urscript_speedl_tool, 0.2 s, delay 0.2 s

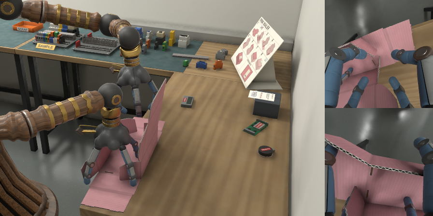R -151 840 1073, 1 100 -1, 73 0 68, 195, tips 0 -110 179, 110 0 179, 1 111 178, -109 -1 179. L -80 734 1316, 11 99 -9, -14 11 98, 83, tips 0 51 179, 51 0 179, 0 -51 179, -51 0 179. Base. Camera 1707, 1 49 87, 100 -2 0

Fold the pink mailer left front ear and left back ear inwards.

speedl(in_tool([0.000, 0.000, 0.000, 0.00, 0.00, 0.00]), a=5) # right
rq_move(11) # right
set_thumb([0.000, 0.000, 0.000]) # right
set_index([0.000, 0.000, 0.000]) # right
set_middle([-0.001, -0.005, 0.003]) # right
set_ring([0.000, 0.000, 0.000]) # right
speedl(in_tool([-0.011, 0.030, -0.012, -0.05, -0.03, -0.26]), a=5) # left
rq_move(138) # left
set_thumb([0.000, 0.000, 0.000]) # left
set_index([0.000, 0.000, 0.000]) # left
set_middle([0.000, 0.000, 0.000]) # left
set_ring([0.000, 0.000, 0.000]) # left
set_base([0.000, 0.000, 0.00])
